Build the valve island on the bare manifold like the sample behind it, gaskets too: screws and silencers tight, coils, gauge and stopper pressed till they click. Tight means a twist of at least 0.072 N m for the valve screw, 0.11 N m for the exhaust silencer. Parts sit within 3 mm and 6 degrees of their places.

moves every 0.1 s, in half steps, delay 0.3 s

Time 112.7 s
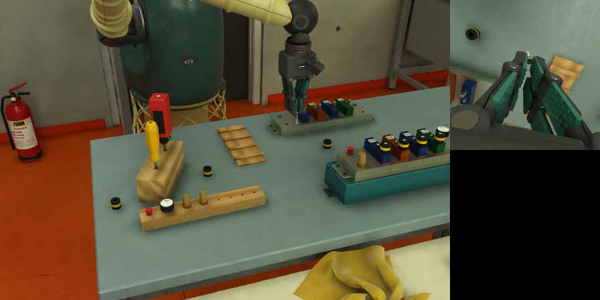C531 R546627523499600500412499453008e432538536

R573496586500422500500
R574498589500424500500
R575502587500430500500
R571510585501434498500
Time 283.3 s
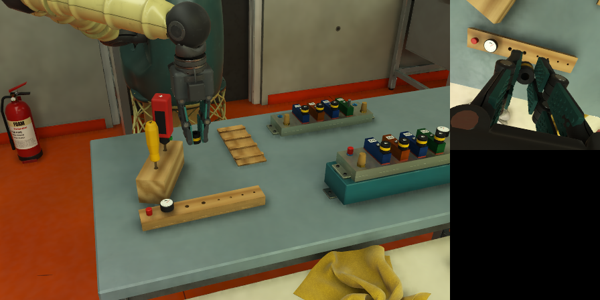C531 R487615464500600500596500527019e383550526

R606506541
R604506547
R602506553e581492507
R599506558
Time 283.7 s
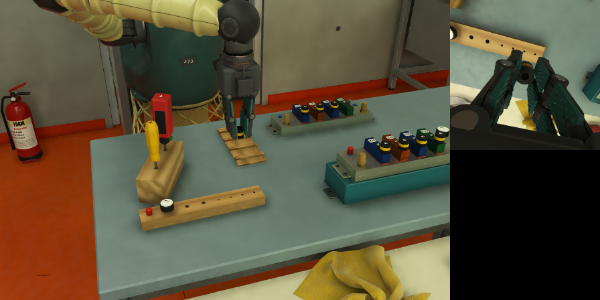C531 R510616472500600500596500527019e402550525

R595506563
R590508565
R588508571500500500500
R584508575
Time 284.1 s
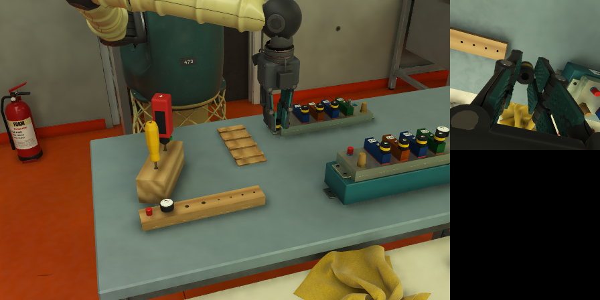C531 R532617484500600499596500527019e419549527

R581510583
R575510585e560490522
R572510588e559488524
R567510590e556492523
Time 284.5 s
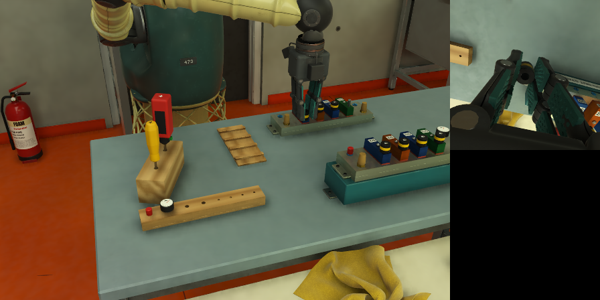C531 R550620500500600499596501527019e433549530

R563512593e553494524
R563512595e554494526
R559512598e554496526
R557514599e553496528
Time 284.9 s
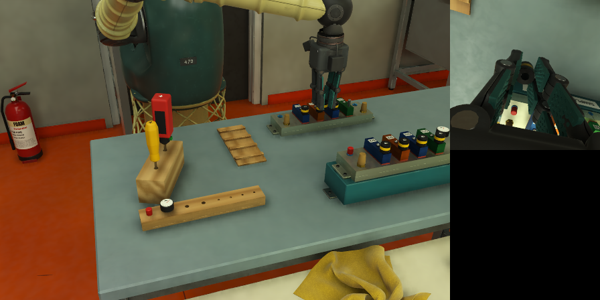C531 R564622519500600499596500527019e446547536

R555518598e552496530
R553520597e554498531
R551524597e555502534
R551526592e555506534
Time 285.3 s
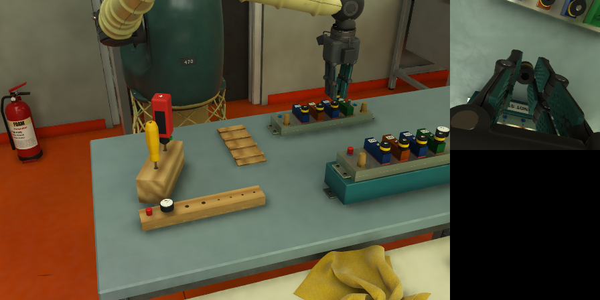C531 R577626541500600499596500527019e458546542

R550528579e554512531
R544528561e550514527
R533524540
R523518522
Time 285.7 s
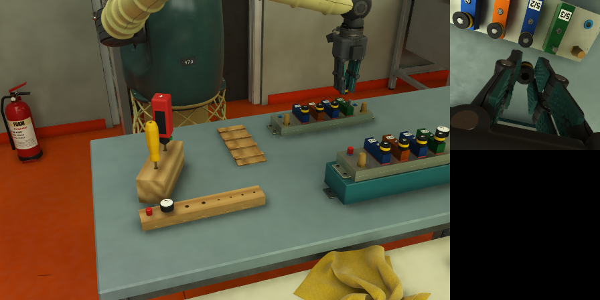C531 R588631560500600499596501527019e471547549

R513508510
hold
hold
hold
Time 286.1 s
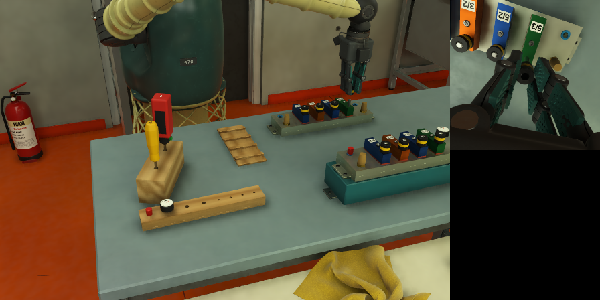C531 R593635566500600499596500527019e477550552

hold
hold
R497502501
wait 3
R501510498
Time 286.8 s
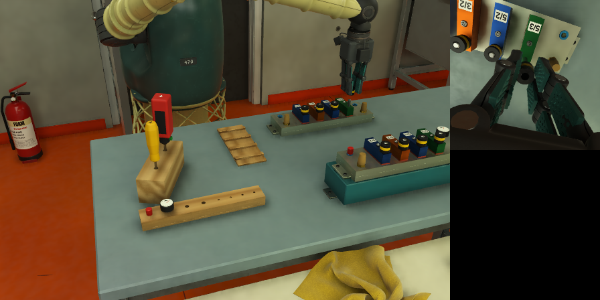C531 R593636566500600499596500527019e477550552

R501522498
R501532498
R500534500
R500528500
R500520500
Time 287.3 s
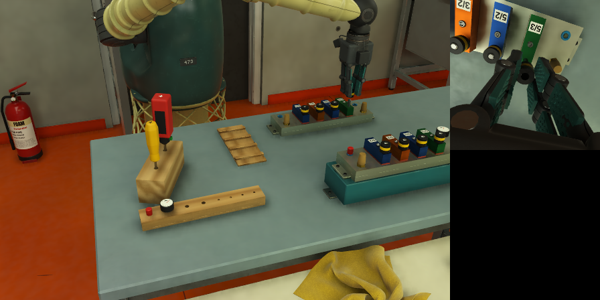C531 R593639566500600500596500527019e477552551

R500514500
R500512500
R500514500
R500516500e504502502
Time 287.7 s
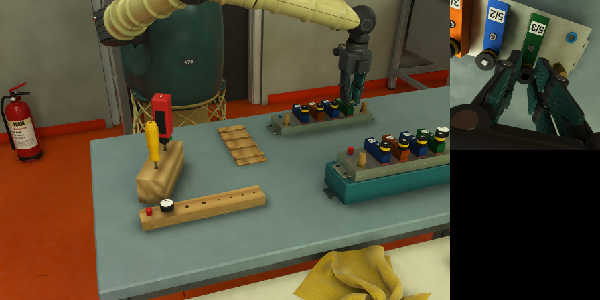C531 R593644566500600500596500527019e478554551

R500522500
R500526500
hold
hold
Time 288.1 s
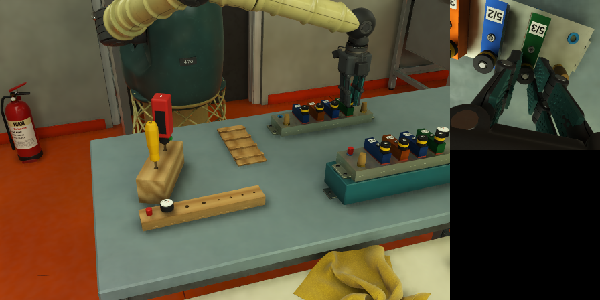C531 R593645566501600499596500527019e478554551

R500514500
R500504500
R500498500
R500494500
hold
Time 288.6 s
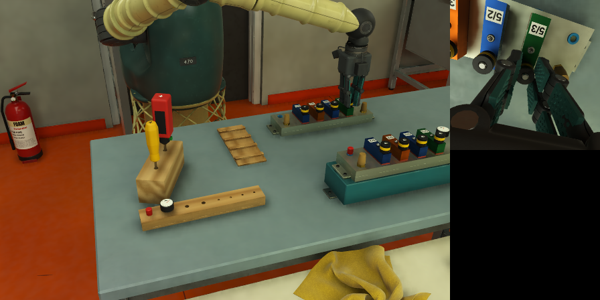C531 R593646566500600499596500527019e478554551

hold
R500494500500500500511
hold
hold
hold
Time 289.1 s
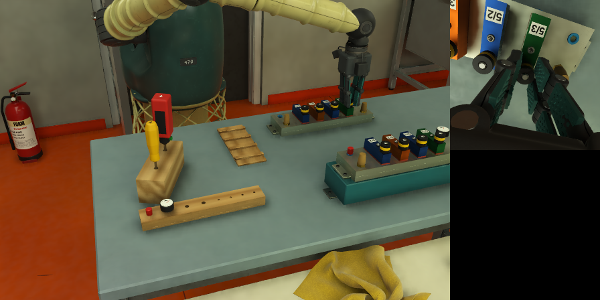C531 R593646566500600500596500527019e478554551

R498492499
R498474499
R484460487500502500500
R458458465500506500500e455468484
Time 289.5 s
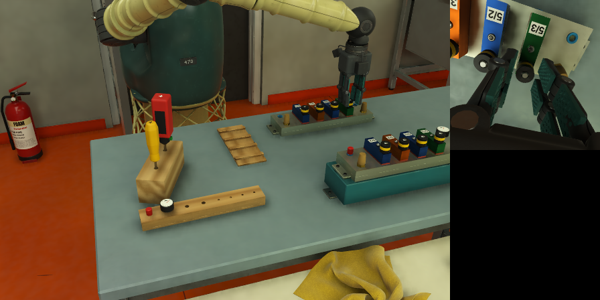C531 R593644566500600500596500527030e478554551

R435466443500512500518e433464473
R422474431500518500500e423468466
R419486430502522501500e421476466
R419492430502524501500
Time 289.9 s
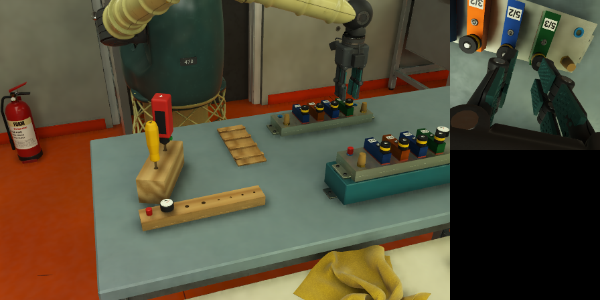C531 R585636559500600499597500523030e469547548

R417494429499526502500
R415494428499528502500
R417496429502530501500e427482479
R417498427502532501500
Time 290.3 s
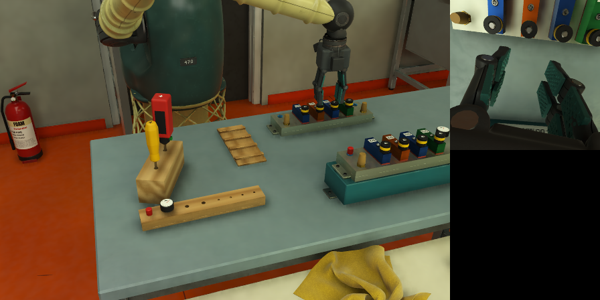C531 R568634543501600499600499505048e451543540

R419500430499532502500
R417502429499532502500
R417500429499532502500
R417500427499534502500e433488494
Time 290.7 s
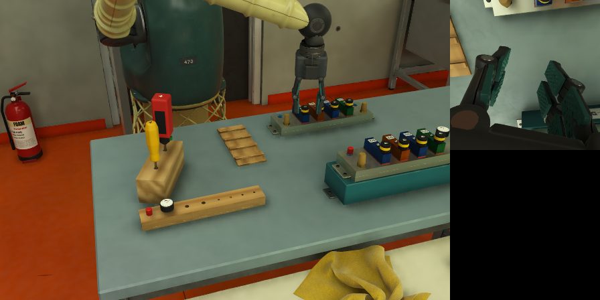C531 R550633528500600500598500482048e435539536

R419502430500534500500e437488496
R419502430500534500500
R419504430499534502500
R417504429499536502500
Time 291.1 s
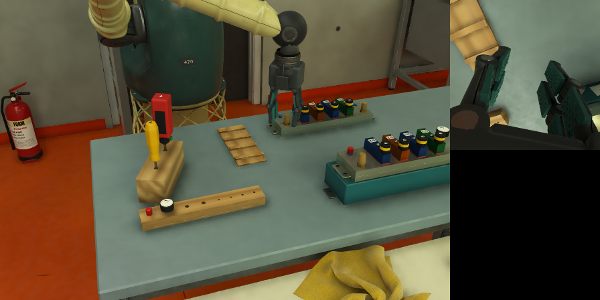C531 R532634512500600500591500458048e419537534

R419504430500534500500
R419504430500532500500e446498500
R417504427499534502500
R417504429499534502500
